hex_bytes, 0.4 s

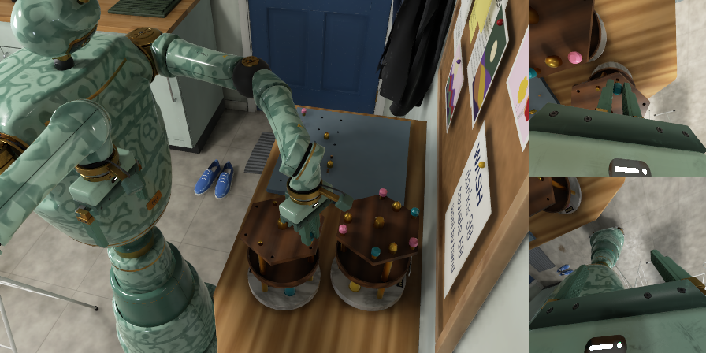R -291 597 502, 0 100 0, -41 0 -91, 110. L 60 751 559, 9 99 -9, -71 0 -70, 16. Base. Camera 1016, -4 71 70, 100 5 0

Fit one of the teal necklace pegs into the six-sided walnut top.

8008008008008008000008187FA883807808802FFF800800800
